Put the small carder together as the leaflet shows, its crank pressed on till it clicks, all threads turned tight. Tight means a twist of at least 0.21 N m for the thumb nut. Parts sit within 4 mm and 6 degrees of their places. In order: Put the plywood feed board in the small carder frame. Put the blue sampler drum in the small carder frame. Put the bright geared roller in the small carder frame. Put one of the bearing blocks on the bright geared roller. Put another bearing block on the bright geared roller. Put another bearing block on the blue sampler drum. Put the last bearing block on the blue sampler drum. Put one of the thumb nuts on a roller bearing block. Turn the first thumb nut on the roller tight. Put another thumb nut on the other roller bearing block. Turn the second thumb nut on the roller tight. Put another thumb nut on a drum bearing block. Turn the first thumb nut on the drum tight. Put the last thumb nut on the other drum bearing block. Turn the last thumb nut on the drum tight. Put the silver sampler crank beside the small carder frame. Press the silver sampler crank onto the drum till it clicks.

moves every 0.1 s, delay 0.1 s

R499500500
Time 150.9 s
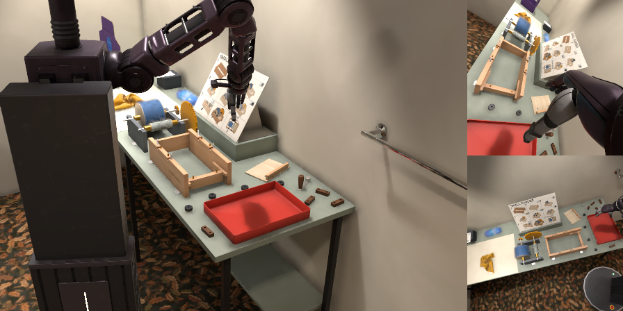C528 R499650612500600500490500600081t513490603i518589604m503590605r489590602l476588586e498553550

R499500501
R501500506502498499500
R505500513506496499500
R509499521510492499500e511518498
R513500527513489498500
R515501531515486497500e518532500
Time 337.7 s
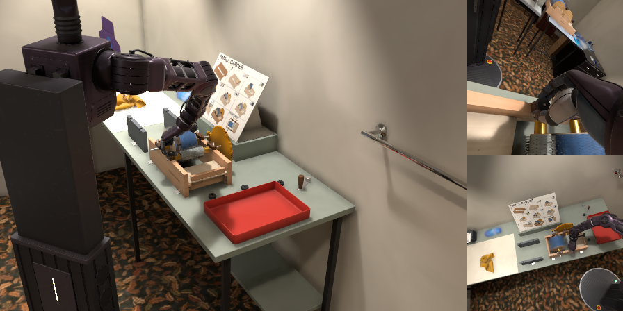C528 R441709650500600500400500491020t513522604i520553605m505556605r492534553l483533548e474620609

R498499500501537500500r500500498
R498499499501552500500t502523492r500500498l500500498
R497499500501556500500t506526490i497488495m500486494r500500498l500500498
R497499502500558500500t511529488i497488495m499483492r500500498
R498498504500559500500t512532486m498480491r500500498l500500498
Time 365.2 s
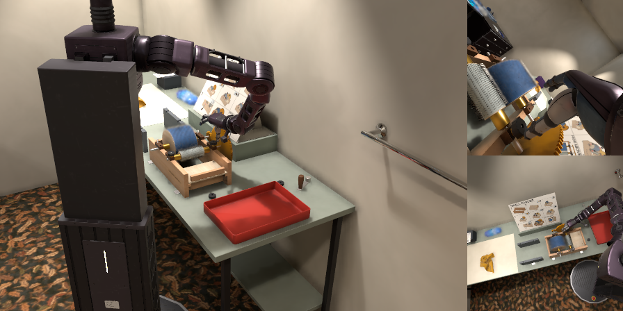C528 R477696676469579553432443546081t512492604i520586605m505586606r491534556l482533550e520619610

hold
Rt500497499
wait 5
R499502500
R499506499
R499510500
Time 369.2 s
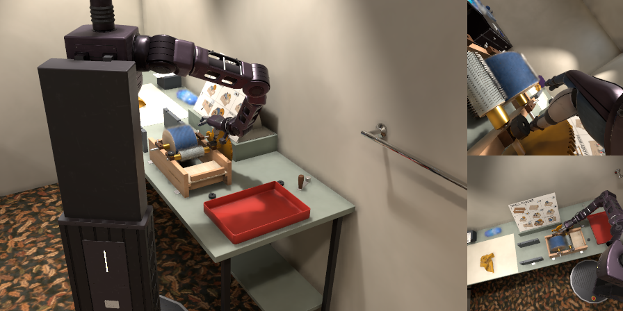C528 R476700680469579553432442546075t505502605i520589604m505590606r491534556l482533550e517623614

R483501484t507482496
R478501494t512486497
R478502504t517492499
R483501516t517500502
R491500522t512507504
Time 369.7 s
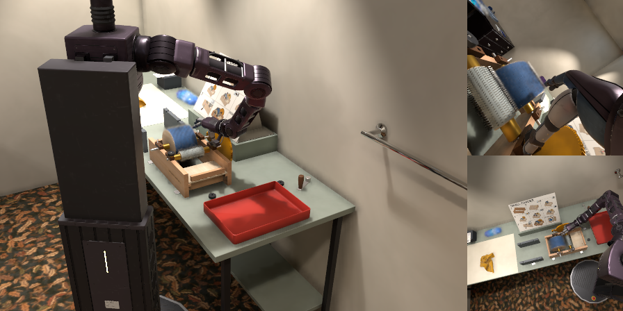C528 R469701678470580552432444547081t515476597i520589604m505590606r491534556l482533550e517624613

R504500522t506511505
R515500517t498513506
R521500506t490512506
R521500495t488507504
R515501485t481498501
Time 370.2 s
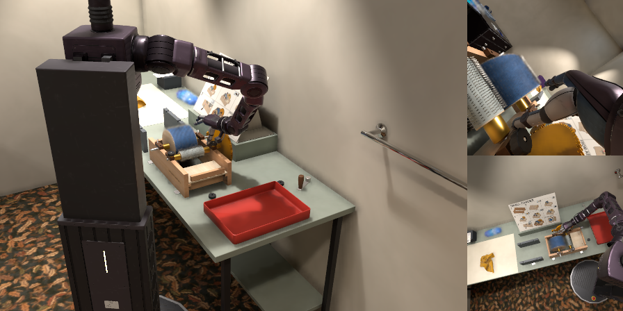C528 R473700682468579552433442547074t534503605i520589604m505590606r491534556l482533550e516624616

R507501481t479488499
R498500482t478479496
R491499486t479473494
R486500496t480471492e500499502
R484501507t481479491
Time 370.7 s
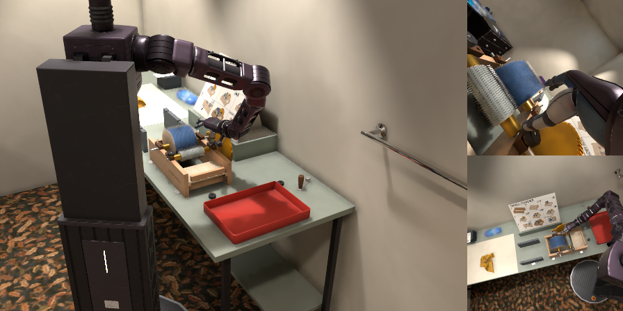C528 R472701675469579553433442547081t514490603i520589604m505590606r491534556l482533550e518624612

R487500518t486487492
R494500523t488494495
R507500523t488501498
R518501520t485508502
R522502511t481513505
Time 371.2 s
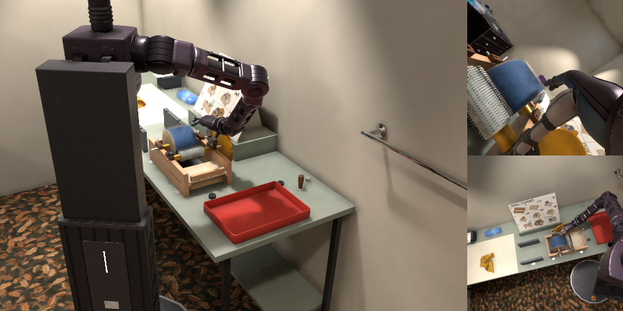C528 R471700681470580551433444549081t523471593i520589604m505590606r491534556l482533550e516624616

R520501501t475519507
R507501490t484521507
R498500481t504509504
R489498481t512502503
R484499487t513499502
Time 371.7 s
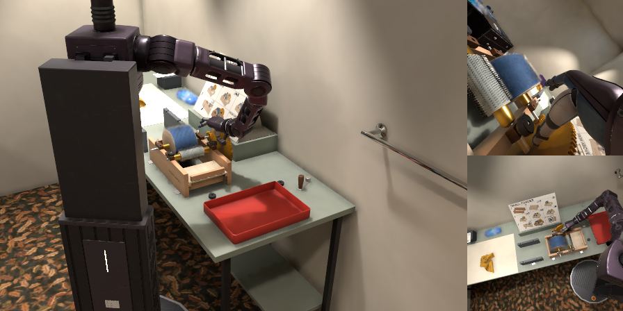C528 R475701677469579553432443547081t502490602i520589604m505590606r491534556l482533550e518623613

R480500498
R479500507t511504503
R484499517t510507504
R492500523t506511504
R505500523t501511504
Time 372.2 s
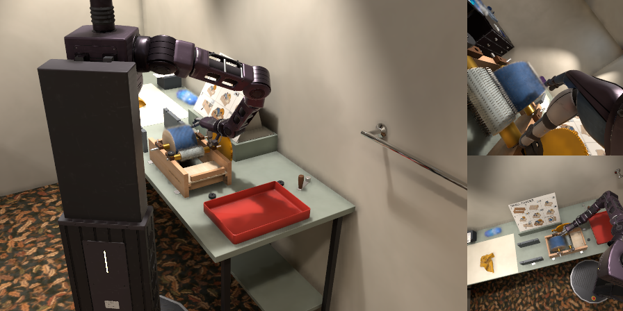C528 R468701680469580552432443547081t520487602i520589604m505590606r491534556l482533550e516625615

R516500517
R521500502t495501501e501494503
R519500488t495497499
R513500479t495493498
R507501474t499489497
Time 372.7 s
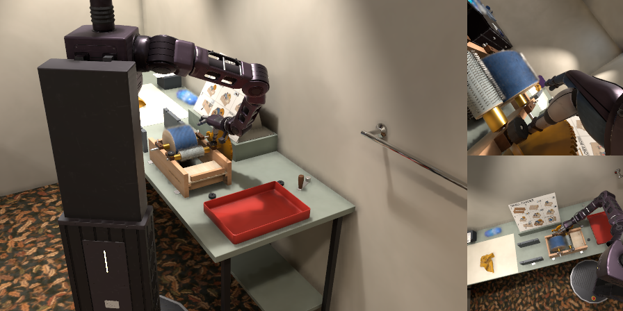C528 R477701681469579553432443546079t509499605i520589604m505590606r491534556l482533550e517623615

R502500480t503488497
Rt506490497
Rt502497499
Rt501501501
hold
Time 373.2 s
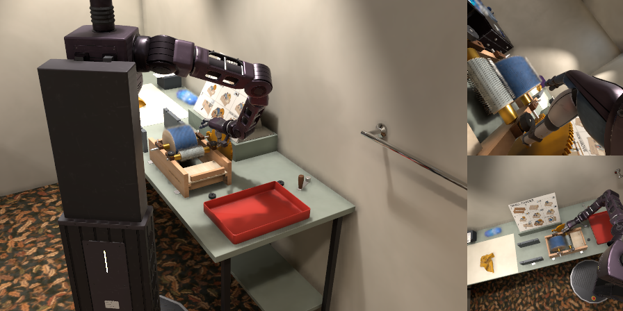C528 R477701676469579553432443546081t513487602i520589604m505590606r491534556l482533550e518622612

R493500499
R484500497
R478500499
R477500505
R482500513t500504502
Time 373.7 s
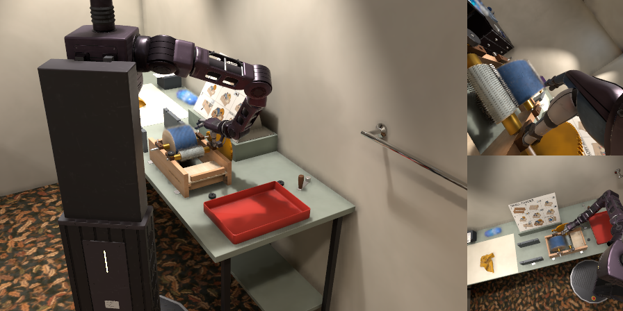C528 R471701676469579552432443547081t513484601i520589604m505590606r491534556l482533550e518624612

R489500520t500507503
R499499523t498508503
R512500521t493508503
R520500511t491505501
R522500496t494501500
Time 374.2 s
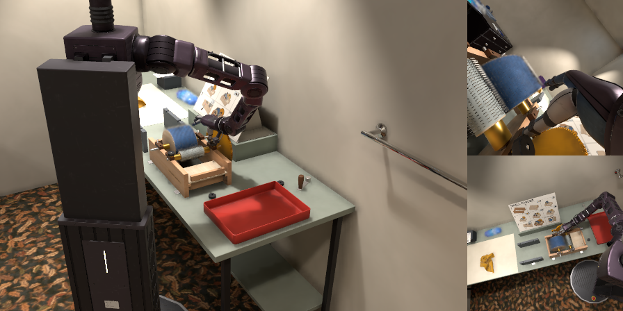C528 R472701684469579552432443547081t513494605i520589604m505590606r491534556l482533550e516625617

R516499483t497498499
R509499475t499496499
R503499479t501495499e505494491
R500500488t505495499
hold
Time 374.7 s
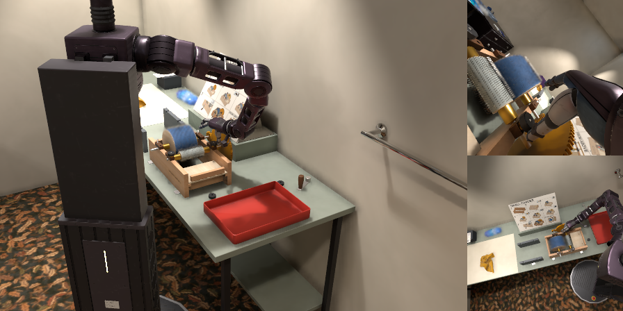C528 R477701676469579553432443546081t510491603i520589604m505590606r491534556l482533550e518622613

Rt503498500
hold
R498500499t501500500
R489500498
R480500497
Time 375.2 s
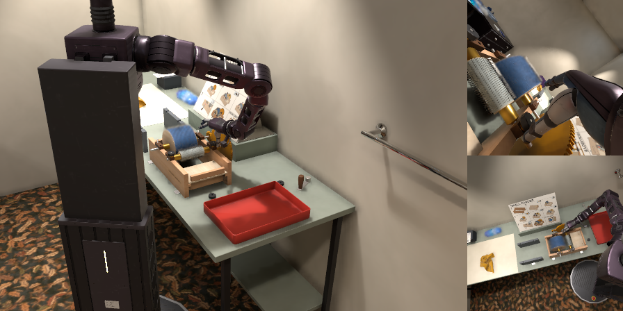C528 R476701676469579553432443546081t513489603i520589604m505590606r491534556l482533550e518622613

R477499502
R479499508
R485499517t502505502
R492500523t500508503
R506500523t497509504
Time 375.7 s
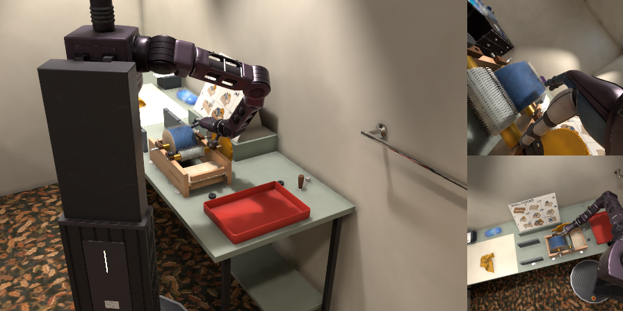C528 R468701680469580552433443547081t520485601i520589604m505590606r491534556l482533550e516625615

R517500518t492509503
R522500503t493503500
R519500489t496498499
R510499480t498496499
R500500478t500495499
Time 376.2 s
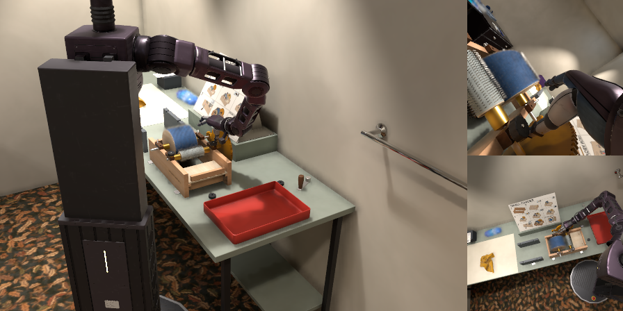C528 R477701681469579553432443546081t508495604i520589604m505590606r491534556l482533550e517623615

R489500482t504494499
R482500488t507496500
R479499498t509498501
R479499507t510503502
R484499517t508506503e494504514
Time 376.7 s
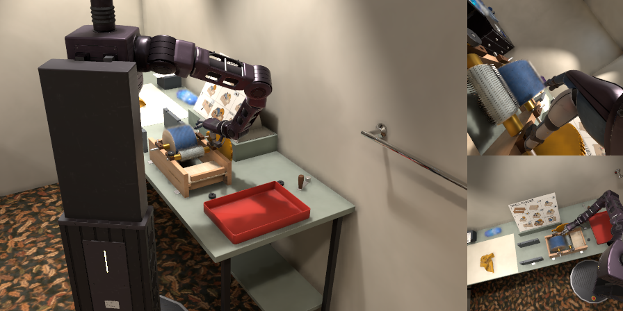C528 R471701676469580552432443547081t513482600i520589604m505590606r491534556l482533550e517624613

R492499523t505510504
R506499522t500509503
R517500516t496506502
R521500502t495500500
R519500489t495495499
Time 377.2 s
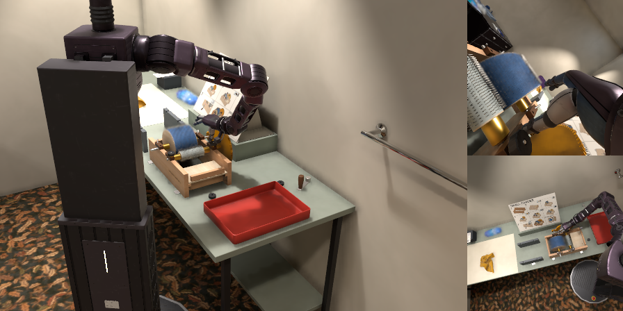C528 R473701684469579553433443546079t516498606i520589604m505590606r491534556l482533550e516624618

R511500480t495492498
R501501477t499489497
R490501479t503488497
R483500484t509485497
R479500492t514484497
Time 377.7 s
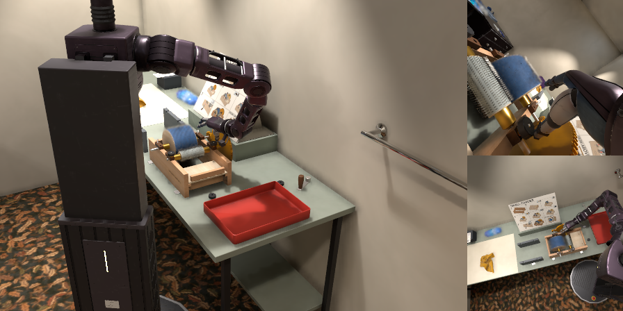C528 R474701677469579553432443545081t497495602i520589604m505590606r491534556l482533550e518623613

R479502501t517487498
R483503512t520491500
R490503518t524497502
R502503519t528503505
R511504516t530509507
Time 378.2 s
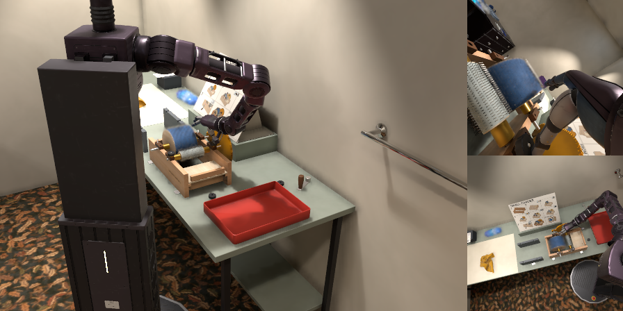C528 R470699682471580553431445546081t503475595i520589604m505590606r491534556l482533550e517623616

R517507504t528514508
R517509492t521517507
R512510483t515515505
R505509479t512509502e502501492
R498507483t511501499
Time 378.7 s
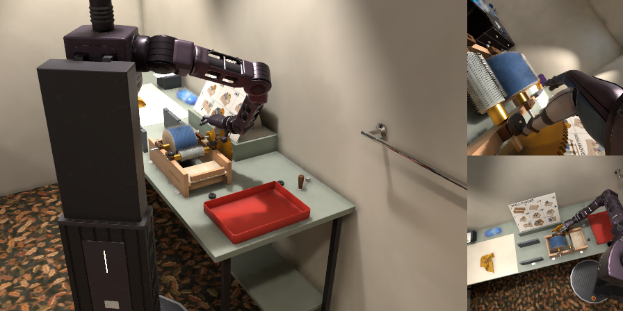C528 R478700679471580552431445546077t515500606i520589604m505590606r491534556l482533550e518621613

R496505489t514493498
Rt516488497
Rt517486496
Rt517484495
R498501497t506493499i500499501m500499500
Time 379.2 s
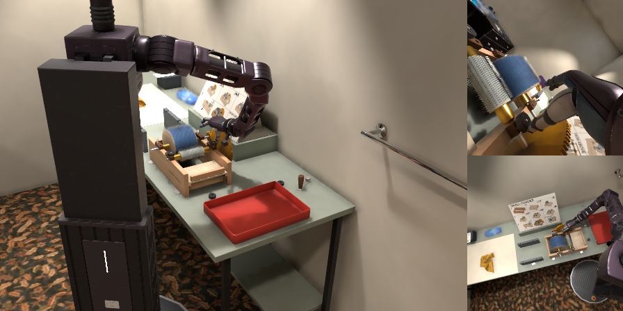C528 R478700677470579553431443545076t511501606i520589604m505590606r491534556l482533550e518621613

R499496499499500500500t502500500i500496501m500496500r500500499l501500499
R499492501t501492499r500499500l501500500
R499488502t500491498i500499500
R498489501t499493499i500503499l500500501
R498495498t499498500
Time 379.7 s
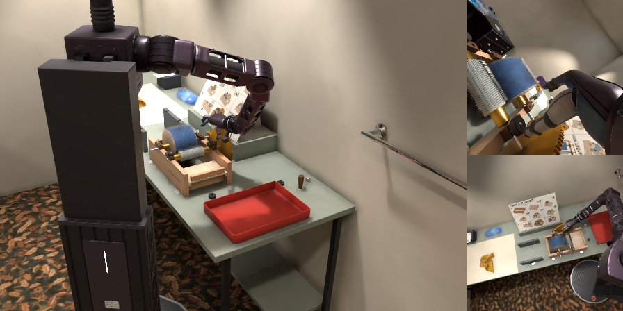C528 R478696677470580553431444546079t513493604i520582606m505586606r492533556l482533550e520619611

R497500497
R498503497500501501500
R498502498
hold
hold
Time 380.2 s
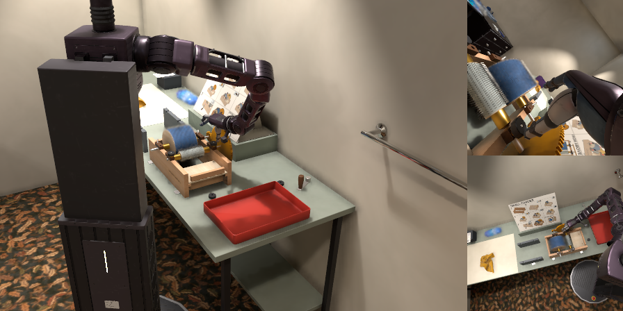C528 R477697676469579553432443546081t513491604i520585606m505588606r492533556l482533550e520619611

hold
Rt500496499i500505498m500504500
hold
Rt500497499
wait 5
R499502499
R499507499
R499510500
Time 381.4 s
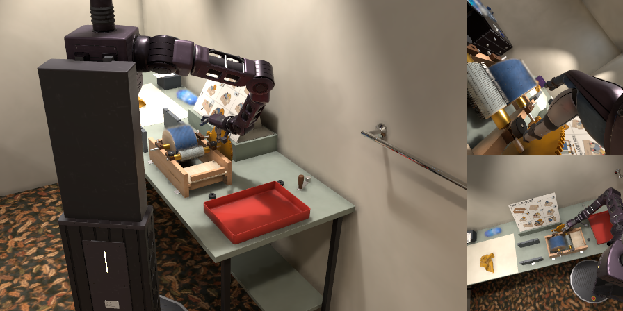C528 R477698676469579553432443546081t513490603i519585605m505590606r492533556l482533550e519620611

R499511500
R499509500
hold
hold
hold
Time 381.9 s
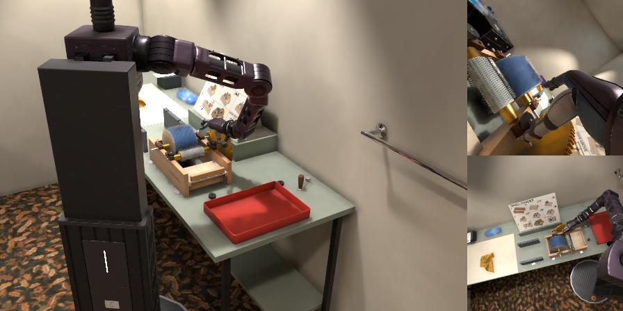C528 R477701676469579553432443546081t513490603i519586605m505590606r492533556l482533550e518622613

hold
R499498500499497498500
R500497500499494496500
R500495499499491492500
R501495499499490490500
R500495499499490491500
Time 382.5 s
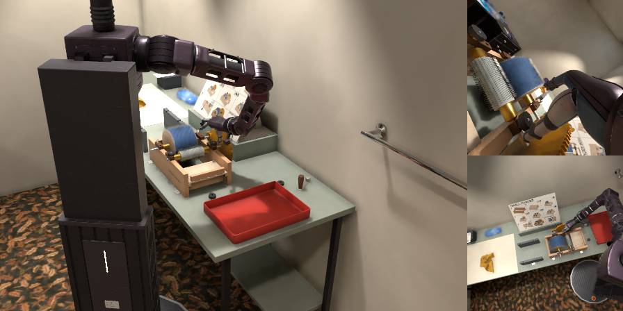C528 R478700676472583549423450539081t513490603i519586605m505590606r492533556l482533550e519619614

R500496499499492493500
hold
hold
hold
hold
R499501500500496496500t500515501i500491500m500489500
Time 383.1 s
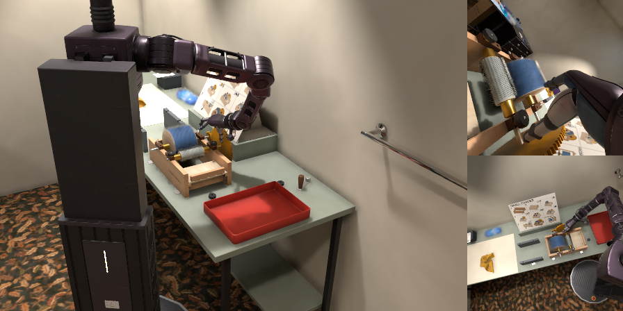C528 R478699675473585546417455534081t513490603i519586605m505590606r492533556l482533550e519617614

R500502499500491492500t500517501i500489500m500488500
R501504499499485488500m500489500
R501506498498482484500t500512500i501491500m500489500
R501507499498480482500i501490500m500488500
R501507499498479481500t500506500i500496500m500489500e496491515
